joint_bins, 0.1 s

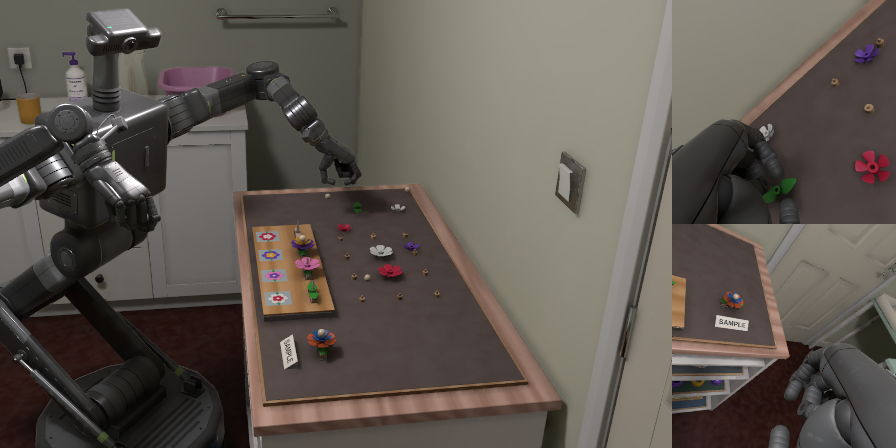R joints 136 81 -91 123 -90 90 -138, 399 -341 261, 0 0 -100, 100 0 0, 14, tips 17 27 106, 18 67 108, 6 43 74, -10 40 66, -21 39 60. L joints 126 76 -116 122 -119 79 -102, 468 377 104, 0 0 -100, -87 -49 0, 11, tips 18 -29 106, 18 -65 108, 7 -44 74, -10 -41 66, -22 -39 60. Torso joints 205. Base. Camera 1296 -1310 893, -40 81 -43, 89 45 2

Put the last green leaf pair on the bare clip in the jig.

128 128 128 128 128 128 128 36 128 128 128 128 128 128 128 128 128 128 128 128 128 128 128 123 133 127 119 126 119 116 29 128 128 128 128 128 128 128 128 128 128 128 128 128 128 128 128 128 128 128
